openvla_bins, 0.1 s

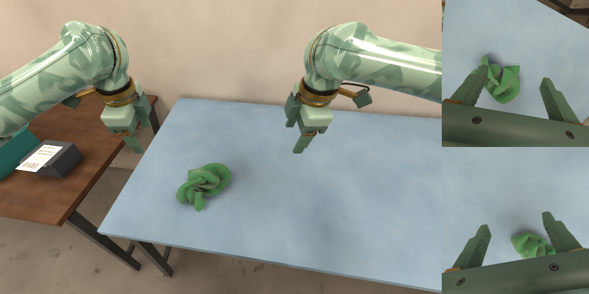R 185 -29 463, 1 58 82, 1 82 -58, 73. L -198 -29 461, 0 58 81, -1 -81 58, 73. Base. Head 0 45. Camera 546, 0 -71 -71

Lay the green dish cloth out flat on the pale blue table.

128 128 128 128 128 128 170 128 128 128 128 128 128 170 127 139 128 128 128
